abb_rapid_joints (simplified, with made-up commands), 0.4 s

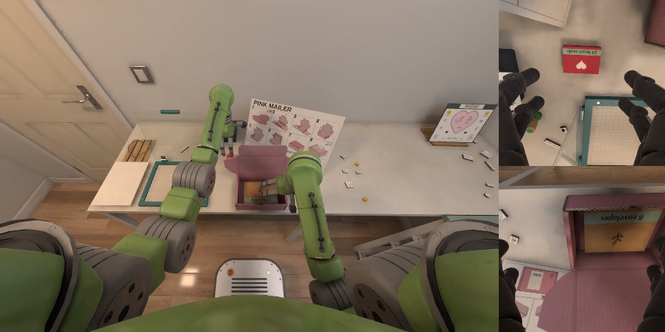R joints -15 -49 76 99 55 -147 -17, 388 -132 149, 26 0 -97, 0 100 0, 126, tips 19 -85 140, 18 85 140, -18 85 140, -18 -85 140. L joints -10 32 40 37 55 -141 65, 633 99 134, -1 0 -100, -100 0 1, 93, tips 18 54 147, 18 -54 146, -18 -54 147, -18 54 147. Torso joints 735. Base. Head 0 56. Camera 106 0 731, 56 0 -83, 0 -100 0
T_ROB_R: MoveAbsJ [-15.3,-48.7,76.3,99.4,55.3,-147.1,-17.3], v10, fine, tool0;
T_ROB_R: g_MoveTo 126.1;
T_ROB_R: Set_thumb [18.6,-85.3,139.9];
T_ROB_R: Set_index [18.4,84.9,140.3];
T_ROB_R: Set_middle [-18.4,84.8,140.1];
T_ROB_R: Set_ring [-18.4,-84.9,140.3];
T_ROB_L: MoveAbsJ [-10.0,32.2,40.1,36.7,54.6,-140.5,64.5], v10, fine, tool0;
T_ROB_L: g_MoveTo 92.7;
T_ROB_L: Set_thumb [18.2,54.4,147.1];
T_ROB_L: Set_index [18.4,-54.3,146.3];
T_ROB_L: Set_middle [-18.4,-53.9,146.8];
T_ROB_L: Set_ring [-18.4,53.9,146.9];
Set_torso [735.5];
Set_base [0.0,0.0,0.0];
Set_head [0.1,55.5];

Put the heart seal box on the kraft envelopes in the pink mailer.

T_ROB_R: MoveAbsJ [-15.2,-48.6,76.3,99.2,55.4,-147.2,-17.3], v10, fine, tool0;
T_ROB_R: Set_thumb [18.6,-85.2,140.0];
T_ROB_R: Set_index [18.4,84.0,140.2];
T_ROB_R: Set_middle [-18.4,83.9,140.0];
T_ROB_R: Set_ring [-18.4,-84.3,140.4];
T_ROB_L: MoveAbsJ [-10.2,31.6,38.7,38.2,52.8,-138.3,63.0], v20, fine, tool0;
T_ROB_L: Set_thumb [18.2,54.5,147.1];
T_ROB_L: Set_index [18.4,-54.2,146.1];
T_ROB_L: Set_middle [-18.4,-54.3,146.8];
T_ROB_L: Set_ring [-18.4,54.4,146.8];
Set_base [-0.2,0.0,0.0];
